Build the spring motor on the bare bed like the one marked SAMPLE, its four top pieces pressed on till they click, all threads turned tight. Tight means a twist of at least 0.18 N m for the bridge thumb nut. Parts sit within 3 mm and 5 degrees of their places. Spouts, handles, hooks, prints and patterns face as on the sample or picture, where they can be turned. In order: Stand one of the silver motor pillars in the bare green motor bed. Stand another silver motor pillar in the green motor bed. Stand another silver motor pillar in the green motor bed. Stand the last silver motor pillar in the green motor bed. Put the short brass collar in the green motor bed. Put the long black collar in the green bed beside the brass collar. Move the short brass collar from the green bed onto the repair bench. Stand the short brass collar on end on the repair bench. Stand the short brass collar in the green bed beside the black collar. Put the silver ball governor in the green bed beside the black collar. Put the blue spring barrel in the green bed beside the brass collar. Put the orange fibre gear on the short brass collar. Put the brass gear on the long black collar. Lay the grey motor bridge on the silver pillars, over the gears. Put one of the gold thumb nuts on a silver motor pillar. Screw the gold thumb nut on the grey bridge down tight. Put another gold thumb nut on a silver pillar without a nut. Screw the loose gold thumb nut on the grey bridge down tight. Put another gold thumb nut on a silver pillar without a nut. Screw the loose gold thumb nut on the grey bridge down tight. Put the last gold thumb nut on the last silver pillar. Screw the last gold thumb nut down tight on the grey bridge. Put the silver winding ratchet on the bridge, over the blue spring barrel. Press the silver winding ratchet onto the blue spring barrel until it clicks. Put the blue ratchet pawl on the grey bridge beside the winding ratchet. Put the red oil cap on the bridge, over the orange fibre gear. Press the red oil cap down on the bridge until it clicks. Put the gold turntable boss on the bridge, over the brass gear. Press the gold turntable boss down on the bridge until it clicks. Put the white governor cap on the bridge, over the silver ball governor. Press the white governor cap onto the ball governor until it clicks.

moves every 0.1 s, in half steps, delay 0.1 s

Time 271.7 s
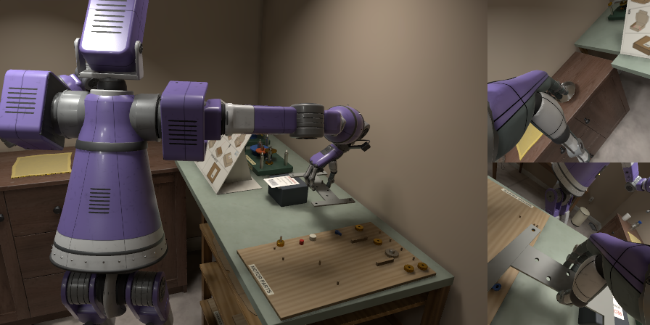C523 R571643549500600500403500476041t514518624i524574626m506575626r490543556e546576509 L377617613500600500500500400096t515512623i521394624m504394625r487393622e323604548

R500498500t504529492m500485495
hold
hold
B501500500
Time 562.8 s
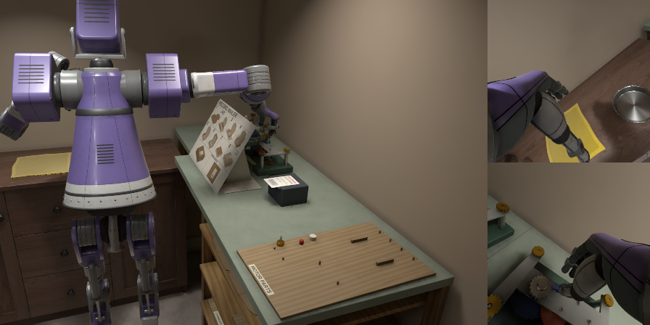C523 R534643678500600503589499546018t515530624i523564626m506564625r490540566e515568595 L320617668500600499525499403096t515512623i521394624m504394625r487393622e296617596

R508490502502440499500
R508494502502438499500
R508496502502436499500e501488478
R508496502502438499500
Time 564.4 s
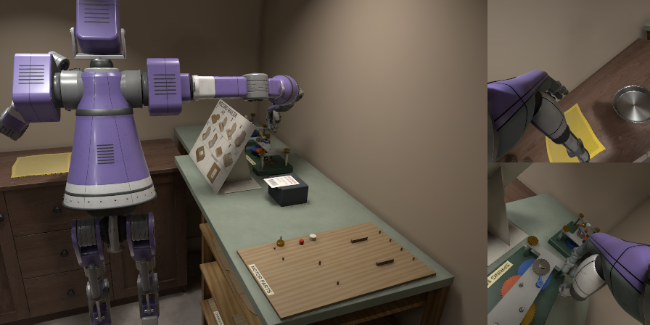C523 R540638680497600505454495589019t515530624i523564626m506564625r490540566e514575600 L320617668500600499525499403096t515512623i521394624m504394625r487393622e296617596

R502500499
R500500500500498500500
hold
hold
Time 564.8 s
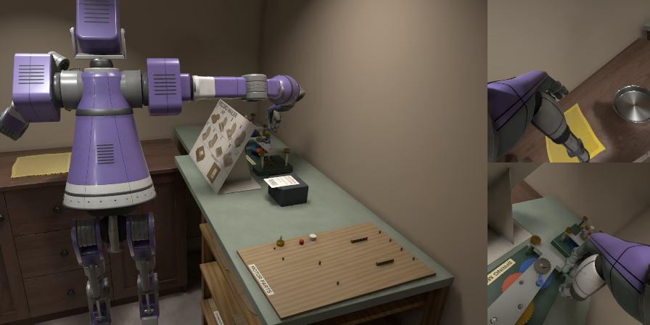C523 R540638680498600504450495587019t515530624i523564626m506564625r490540566e513576603 L320617668500600499525499403096t515512623i521394624m504394625r487393622e296617597

B500500498
B500500489
B499499474
B499499457
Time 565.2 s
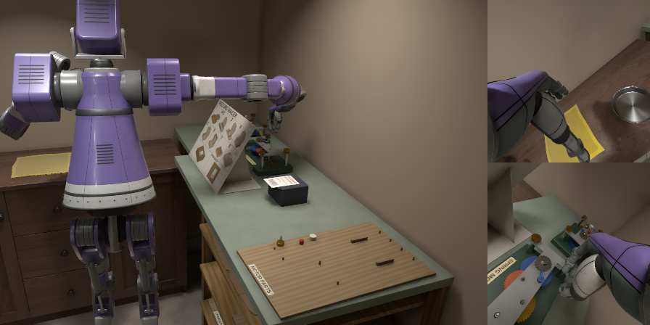C523 R542638678498600504452495588019t515530624i523564626m506564625r490540566e513576601 L322617670500600499523499403096t515512623i521394624m504394625r487393622e296617597

B498498444
B498498434
R500500500 B498498428
B498498424
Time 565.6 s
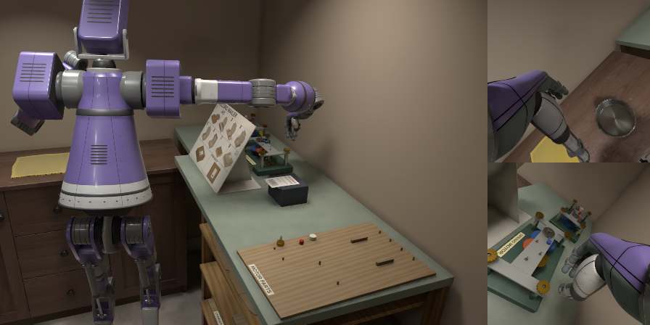C523 R558638655498600505465495593019t515530624i523564626m506564625r490540566e519576583 L339617678500600499510499400096t515512623i521394624m504394625r487393622e303617611

B497498423
B498498428
B498498436
B499498447
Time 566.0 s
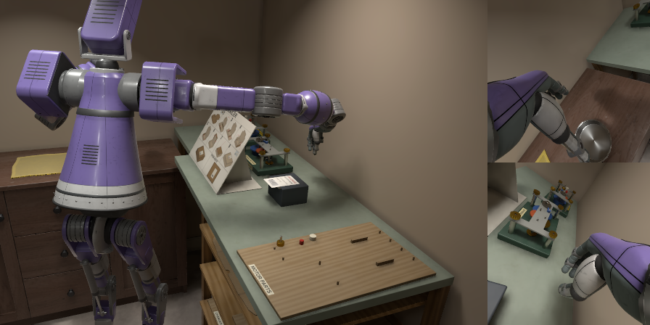C523 R576638618499600505485495599019t515530624i523564626m506564625r490540566e522576555 L367617686500600499488499401096t515512623i521394624m504394625r487393622e317617628

B499499462
B499499478
hold
hold
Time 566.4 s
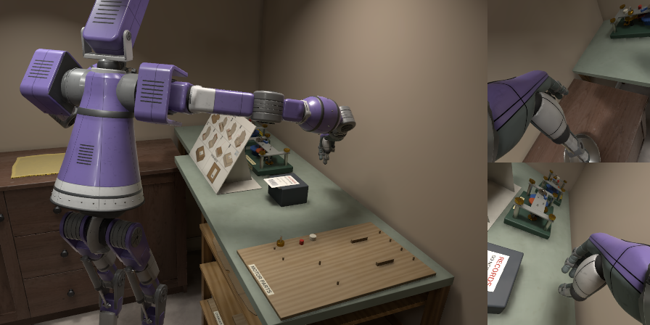C523 R582638594500600505497495600019t515530624i523564626m506564625r490540566e521576539 L383617688500600499476499403096t515512623i521394624m504394625r487393622e327617636

hold
hold
hold
hold
R495504484
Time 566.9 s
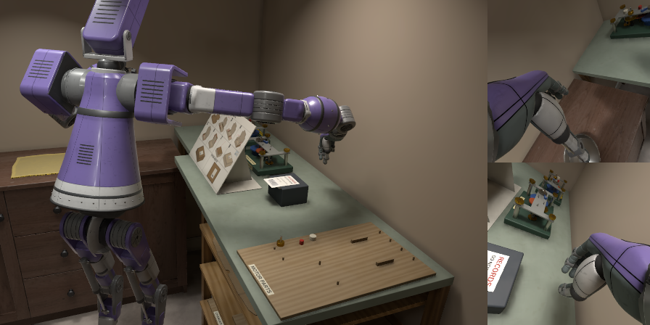C523 R582638595500600505497495600019t515530624i523564626m506564625r490540566e522576539 L383617688500600500477499403096t515512623i521394624m504394625r487393622e327617636

R488510465
R479516435500502500500
R470522413500504500500
R464526391500504500500e467482408
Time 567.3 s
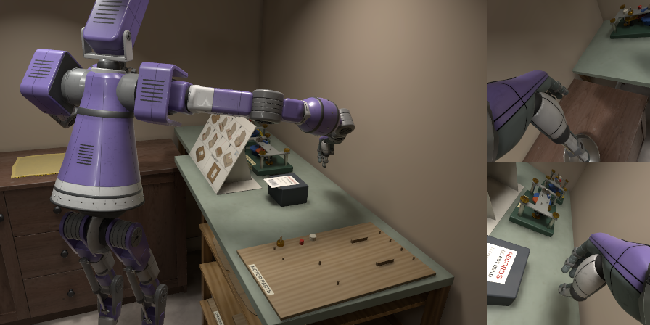C523 R580640589500600505497495600019t515530624i523564626m506564625r490540566e520574533 L383617688500600499477499403096t515512623i521394624m504394625r487393622e327617636

R461530383500504500500e460502405
R459532380e453522404
R457532381501504502500e446534409
R457532381e444532420
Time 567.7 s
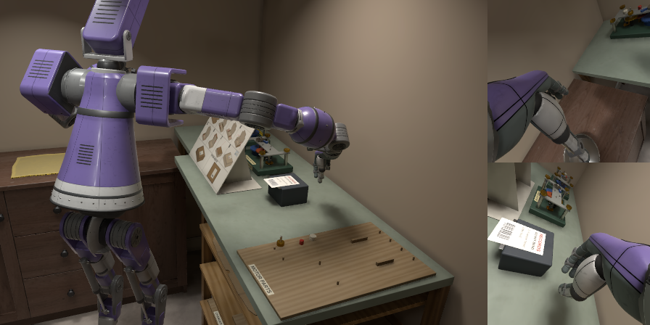C523 R573646565501600505500495600019t515530624i523564626m506564625r490540566e512573513 L383617688500600499477499403096t515512623i521394624m504394625r487393622e327617636

R458532378498504501500e442534428
R459532380e444530438
R459532380498504501500e447526448
R459532380e451518458
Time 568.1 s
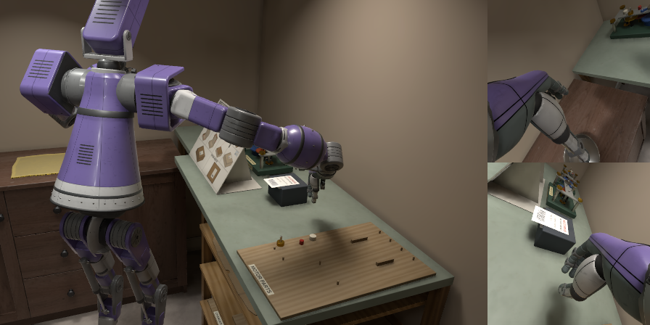C523 R564653541501600505503495600019t515530624i523564626m506564625r490540566e500580498 L383617688500600500477500403096t515512623i521394624m504394625r487393622e327617636

R460530381500504500500e455518464
R464526400e465516474
R470522417498502501500
R483514445498502501500
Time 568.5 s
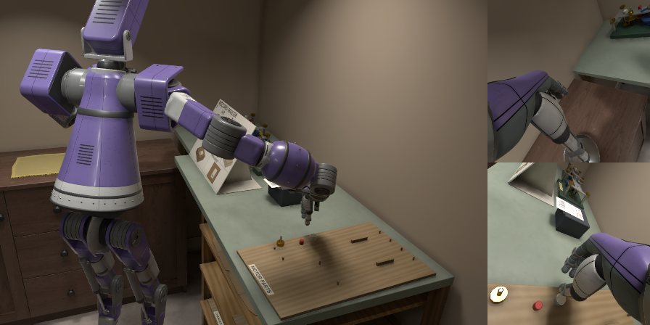C523 R556659517501600505505495600019t515530624i523564626m506564625r490540566e491584490 L383617688500600499477499403096t515512623i521394624m504394625r487393622e327617636

R490508469
R496504486
hold
hold
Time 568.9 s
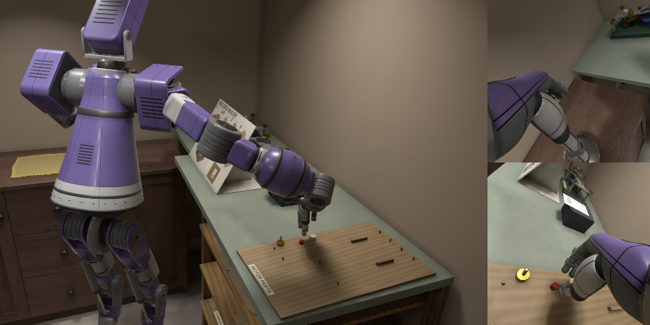C523 R553661509500600505506495600019t515530624i523564626m506564625r490540566e489586489 L383617688500600500477499403096t515512623i521394624m504394625r487393622e327617636

hold
hold
R501514502
R499530503
R500540504
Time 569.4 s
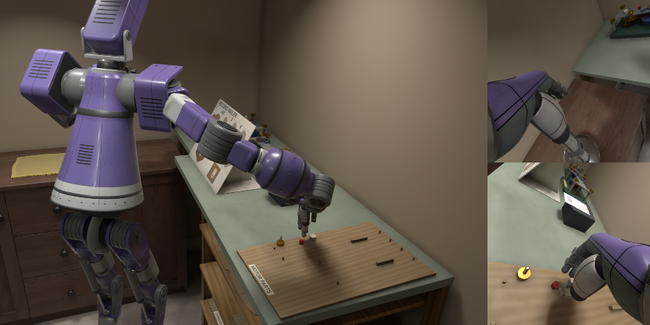C523 R553663509500600505506495600019t515530624i523564626m506564625r490540566e489586489 L383617688500600500477499403096t515512623i521394624m504394625r487393622e327617636

R499542503
R501536502
R500530500
R500518500
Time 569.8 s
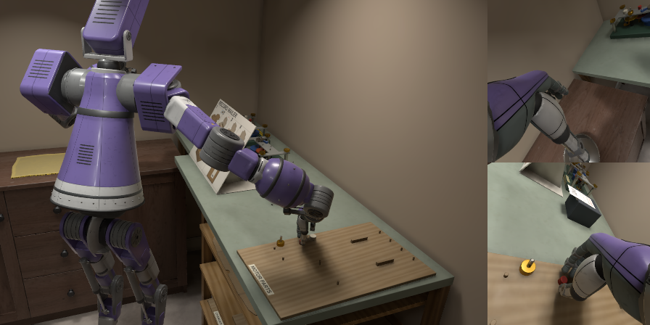C523 R553671510500600505506495600019t515530624i523564626m506564625r490540566e490592491 L383617688500600499477499403096t515512623i521394624m504394625r487393622e327617636

hold
hold
Rt500505500i500494500m500495500
hold
Rt500505500i500494500m500495500
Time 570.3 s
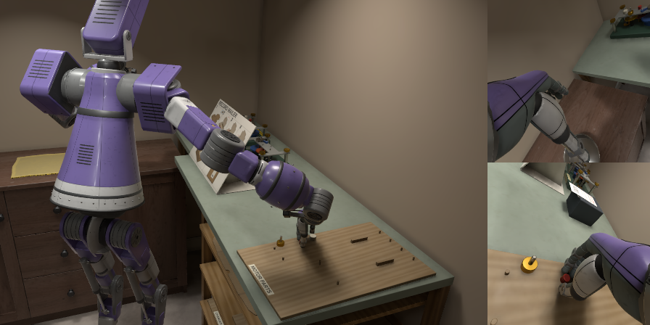C523 R553672510500600505506495600014t515532624i523561626m506562625r490540566e491594492 L383617688500600500477499403096t515512623i521394624m504394625r487393622e327617636

Rt500505500i500494500m500495500
Rt499500500i500499500m500495500
Rm500495500
Rt500503499i500496499m500499500
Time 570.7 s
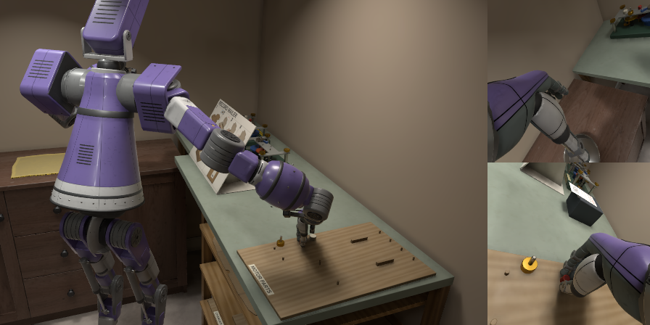C523 R553672510500600505506495600008t515534625i524558626m506556626r490540566e491593492 L383617688500600499477499403096t515512623i521394624m504394625r487393622e327617636

Rt501509498i499493499m500499499r500500499
Rt502514496i499492498m500497498r500500497
Rm500496497
Rm500495497r500500497
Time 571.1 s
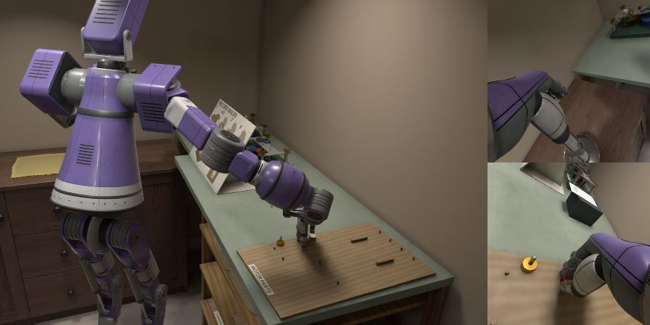C523 R553672510500600505506495600005t515535625i524556626m506556625r490541564e491593492 L383617688500600500477499403096t515512623i521394624m504394625r487393622e327617636

Rr500500497
Ri498493497
Ri498492497r500500497
hold
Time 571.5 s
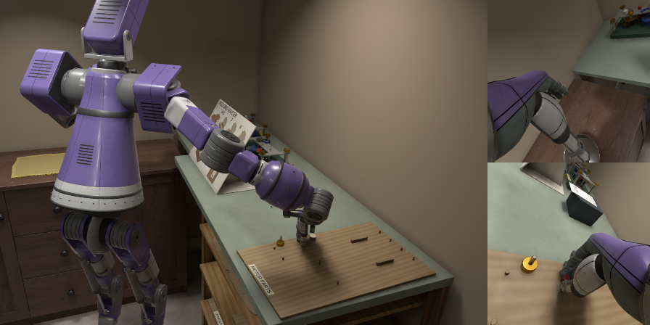C523 R553672510500600505506495600005t515536624i524556626m507555625r490541561e491594492 L383617688500600500477499403096t515512623i521394624m504394625r487393622e327617636

R500488500t502513496r500501497
R500466500r500501497
R499436506m499495498e489452478
R495408515t503514496r500501498e486432473
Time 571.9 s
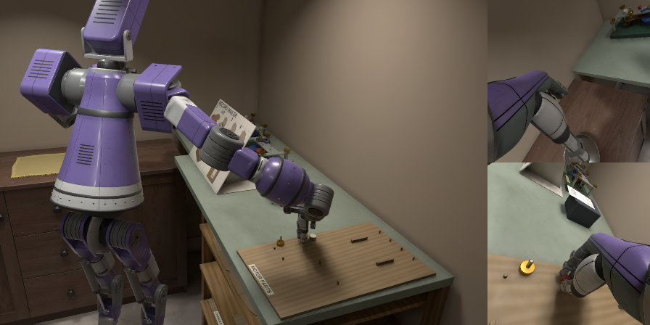C523 R553668510500600505506495600005t515536624i524556626m507555625r490542557e490591491 L383617688500600500477499403096t515512623i521394624m504394625r487393622e327617636

R493400542503498501500i498491497e481426477
R488418580503492501500t503515495m500494498r500501499
R485444613501488502500i497490496r500501500
R482466631500486500500t503515495m500494497
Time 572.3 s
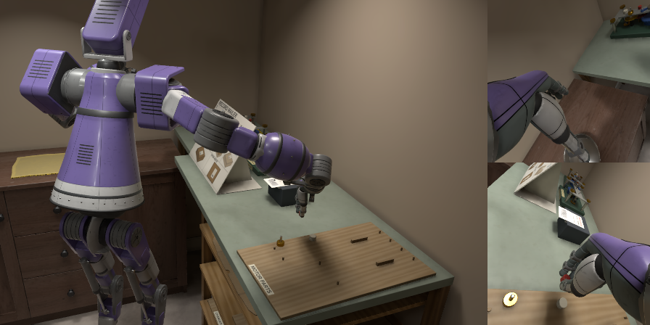C523 R551650521500600505503495600004t515536625i525556626m506555625r490543556e487578487 L383617688500600500477499403096t515512623i521394624m504394625r487393622e327617636

R481480638500486500500e525474518
R481486634502488499500e535478526
R483486633503488501500e541482533
R481486634503488501500
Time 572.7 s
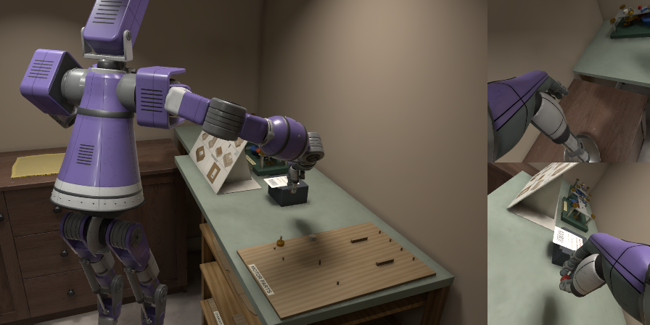C523 R548646545500600504495496600004t515536625i524556626m506555625r490543556e492571490 L383617688500600500477499403096t515512623i521394624m504394625r487393622e327617636

R480486636502488499500
R481486634500488500500
R479484635500486500500
R481486634502486499500
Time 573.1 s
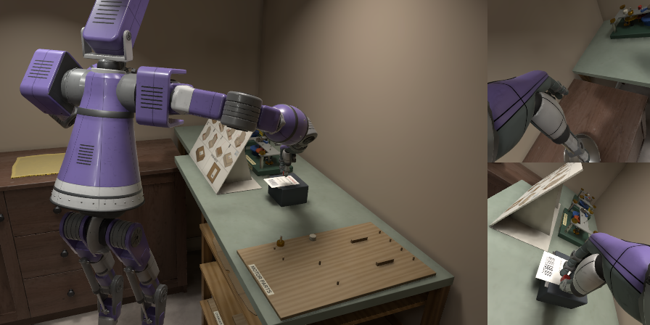C523 R543642576499600505485495599004t515536625i524556626m506555625r490543556e502569500 L383617688500600500477500403096t515512623i521394624m504394625r487393622e327617636

R481486634502488499500
R482486635500488500500
R481484634500488500500
R481484634502488499500
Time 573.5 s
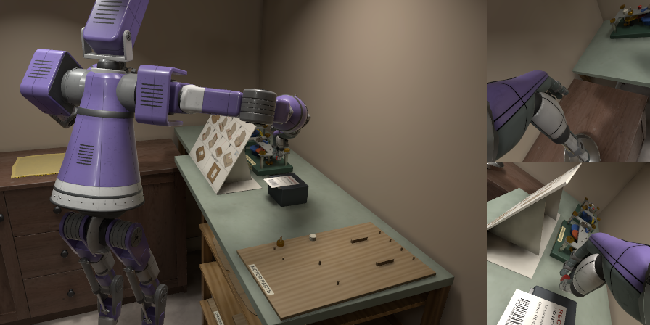C523 R539639604499600504476495597004t515536625i524556626m506555625r490543556e513570516 L383617688500600500477500403096t515512623i521394624m504394625r487393622e327617636

R481484634502488499500
R481486634502488499500
R481486634500488500500
R479486635500488500500
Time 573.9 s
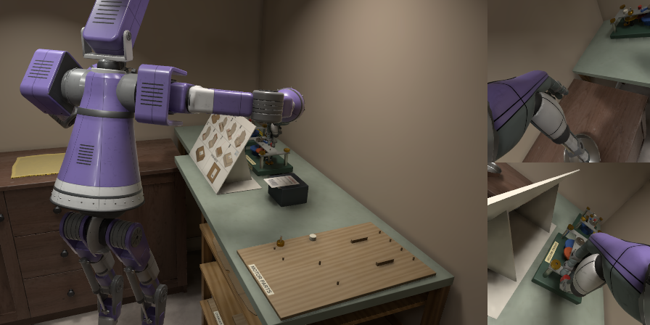C523 R535636631498600505467495594004t515536625i524556626m506555625r490543556e521575537 L383617688500600500477500403096t515512623i521394624m504394625r487393622e327617636

R480486636502488499500
R482488631502488499500e490514633
R483506618502488499500
R489532589502490499500
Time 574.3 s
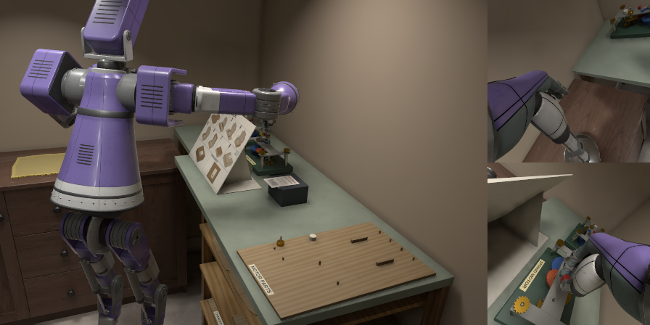C523 R532634656497600504460495592004t515536625i524556626m506555625r490543556e522580564 L383617688500600500477500403096t515512623i521394624m504394625r487393622e327617636

R493554554
R497554525
R500542507
R500526500
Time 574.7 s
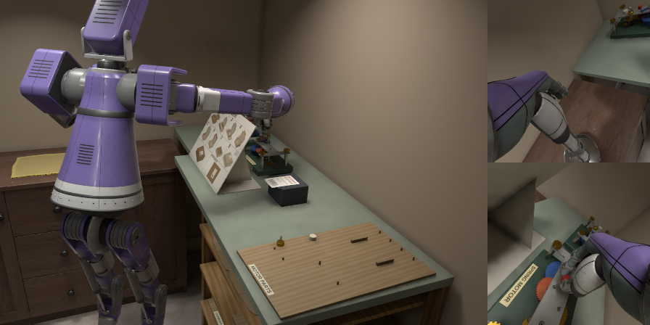C523 R530643669497600505456495590004t515536625i524556626m506555625r490543556e517584579 L383617688500600500477499403096t515512623i521394624m504394625r487393622e327617636

R502512499t502515495i498489496m500495498
hold
hold
hold
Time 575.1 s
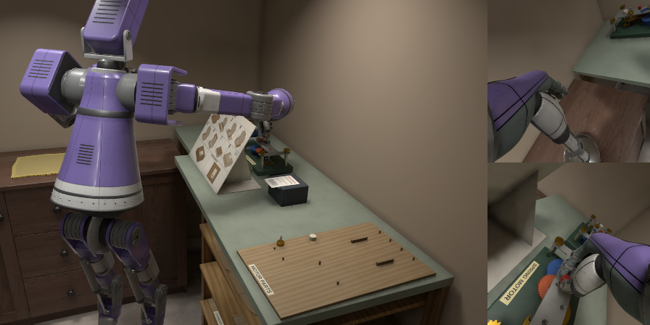C523 R530646669498600505456494590004t515536625i525556626m507555625r490543556e517586580 L383617688500600500477499403096t515512623i521394624m504394625r487393622e327617636

R500502500497500499500
R498506501491500501500
R497510502487500501500
R497512502488500500500
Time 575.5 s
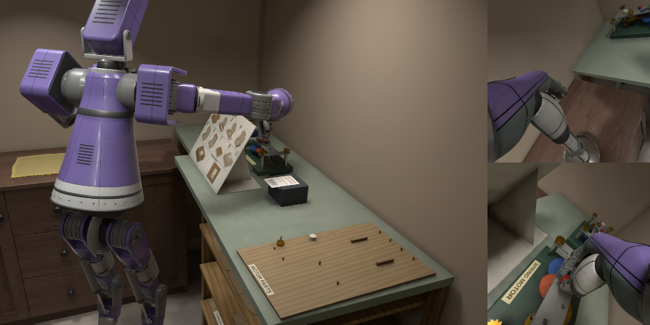C523 R529647669497600501456498590004t515536625i525556626m507555625r490543556e516586581 L383617688500600500477499403096t515512623i521394624m504394625r487393622e327617636

R499512503
R502512499
R502512499
R500512500
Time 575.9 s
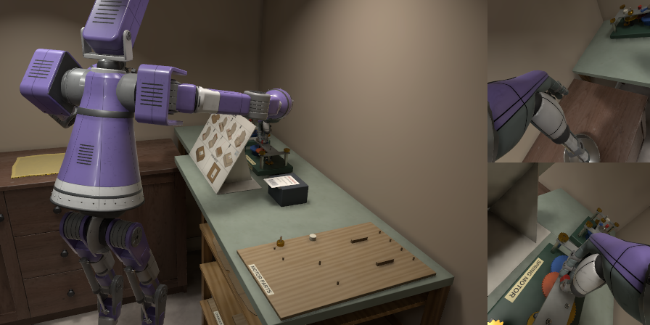C523 R529649669497600497456501590004t515536625i525556626m507555625r490543556e515587585 L383617688500600500477499403096t515512623i521394624m504394625r487393622e327617636

R500514500
R500512500
R500506500
hold
